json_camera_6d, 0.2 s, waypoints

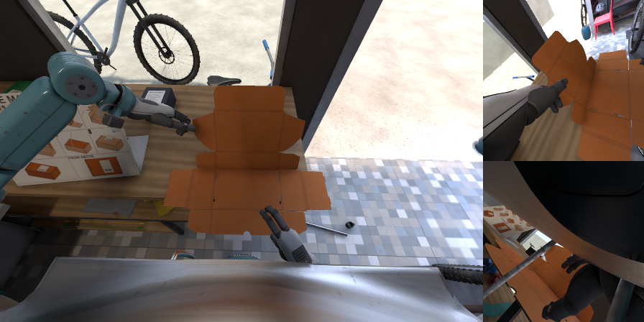R 78 181 507, -38 -21 90, -31 -89 -34, 77, tips 15 1 124, 21 93 126, 4 93 126. L -194 -52 494, 3 71 70, -65 55 -52, 0, tips 65 -96 80, 23 -80 105, 5 -84 111. Base. Head 1 57. Camera 593, 0 -54 -84
{"right": {"position": [0.078, 0.181, 0.507], "rotation": [-0.872, 0.409, -0.267, -0.313, -0.888, -0.337], "gripper": 0.077, "thumb": [0.015, 0.001, 0.124], "index": [0.021, 0.093, 0.126], "middle": [0.004, 0.093, 0.126]}, "left": {"position": [-0.194, -0.052, 0.494], "rotation": [0.757, 0.444, -0.480, -0.653, 0.546, -0.525], "gripper": 0.000, "thumb": [0.065, -0.096, 0.080], "index": [0.023, -0.080, 0.105], "middle": [0.005, -0.084, 0.111]}, "base": [0.000, 0.000, 0.000], "head": [0.025, 1.001]}

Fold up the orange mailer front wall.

{"right": {"position": [0.078, 0.180, 0.507], "rotation": [-0.873, 0.409, -0.264, -0.313, -0.887, -0.338], "gripper": 0.078, "thumb": [0.015, 0.001, 0.125], "index": [0.022, 0.094, 0.126], "middle": [0.004, 0.093, 0.126]}, "left": {"position": [-0.198, -0.039, 0.487], "rotation": [0.697, 0.598, -0.396, -0.707, 0.483, -0.516], "gripper": 0.000, "thumb": [0.065, -0.096, 0.080], "index": [0.023, -0.080, 0.105], "middle": [0.005, -0.084, 0.111]}, "base": [0.000, 0.000, 0.000], "head": [0.025, 1.001]}
